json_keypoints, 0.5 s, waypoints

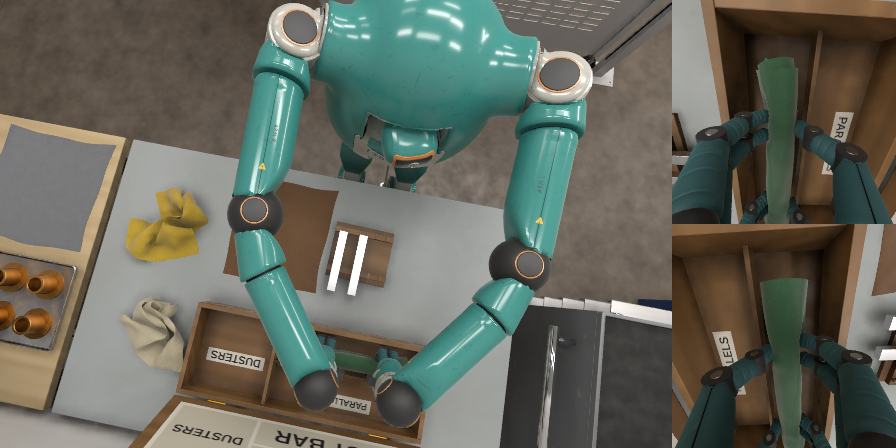R 619 -75 927, -1 1 -100, -100 0 1, 23, tips 0 -18 146, 12 23 147, -12 23 147. L 620 60 927, 0 1 -100, 100 0 0, 24, tips 0 18 146, 12 -23 147, -12 -23 146. Base. Camera 459 -79 1804, -16 -3 -99, -19 98 0
{"right": {"points": [620.3, -76.1, 1047.3, 641.1, -74.9, 927.2, 597.7, -74.9, 927.5], "thumb": [0.0, -17.7, 146.0], "index": [11.5, 23.1, 147.4], "middle": [-11.5, 22.6, 147.5]}, "left": {"points": [619.4, 59.2, 1046.5, 641.4, 60.0, 926.6, 597.7, 60.3, 926.5], "thumb": [0.0, 18.1, 145.9], "index": [11.5, -22.7, 147.2], "middle": [-11.5, -22.6, 146.4]}, "base": [0.0, 0.0, 0.000]}

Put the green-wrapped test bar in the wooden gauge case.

{"right": {"points": [620.5, -76.2, 1035.1, 633.8, -75.0, 915.0, 605.4, -75.0, 915.2], "thumb": [0.0, 11.8, 131.4], "index": [11.5, -1.7, 138.2], "middle": [-11.5, -1.6, 138.4]}, "left": {"points": [619.0, 59.1, 1035.9, 633.4, 60.0, 915.9, 605.0, 60.1, 915.9], "thumb": [0.0, -10.0, 131.1], "index": [11.5, 0.2, 138.7], "middle": [-11.5, -1.5, 138.7]}}
